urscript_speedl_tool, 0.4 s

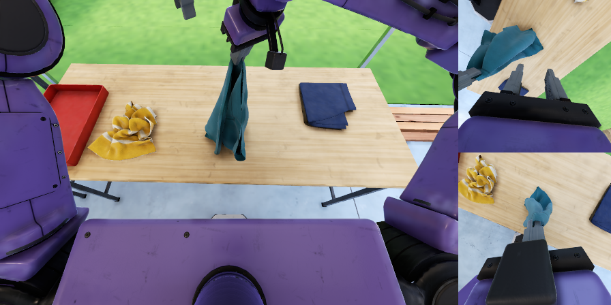R 19 259 374, -21 89 40, 86 -2 51, 2. L -104 210 483, 5 100 3, -46 0 89, 45. Base. Head 0 64. Camera 734, 0 90 44, 100 0 0

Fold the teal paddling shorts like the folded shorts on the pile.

speedl(in_tool([0.000, 0.027, -0.123, 0.15, -0.29, -0.37]), a=5) # right
rq_move(255) # right
speedl(in_tool([0.108, 0.042, -0.041, -0.01, -0.21, 0.00]), a=5) # left
rq_move(119) # left
set_base([0.000, 0.000, 0.000])
set_head([0.00, 0.00])
